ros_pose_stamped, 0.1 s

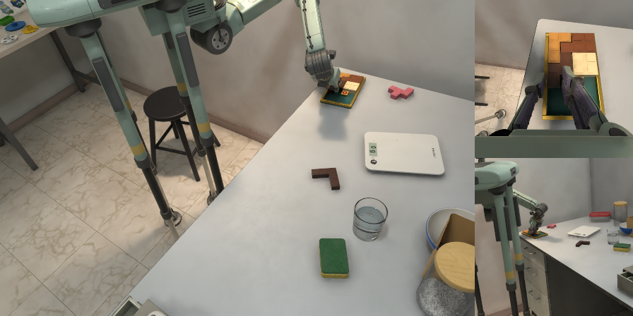R 610 -155 44, 50 41 -76, 64 -77 0, 30. Base. Camera -55 -1129 872, 18 68 -71, 92 -37 -12
pose: {position: {x: 0.6101, y: -0.1554, z: 0.0437}, orientation: {x: -0.884, y: -0.318, z: -0.324, w: 0.116}}
gripper: {position: 0.0295}
base: {forward: 0.0000, left: 0.0000, turn_left: 0.000}

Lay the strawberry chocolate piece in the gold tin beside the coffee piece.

pose: {position: {x: 0.6140, y: -0.1579, z: 0.0680}, orientation: {x: -0.878, y: -0.341, z: -0.319, w: 0.106}}
